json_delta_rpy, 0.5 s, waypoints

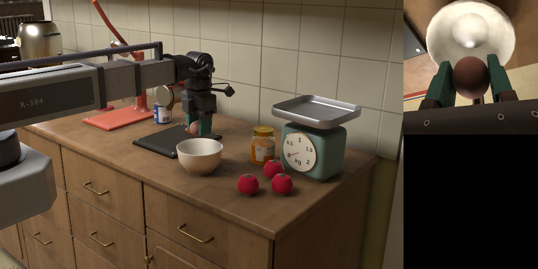R 619 -52 128, 0 0 -100, -14 -99 0, 42. Camera -239 -869 554, 68 64 -35, 68 -73 -1

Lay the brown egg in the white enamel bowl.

{"arm": {"position": {"x": 0.0, "y": 0.0, "z": -60.0}, "rotation": {"roll": -0.1, "pitch": -0.1, "yaw": 0.0}, "grip": 0.42}}
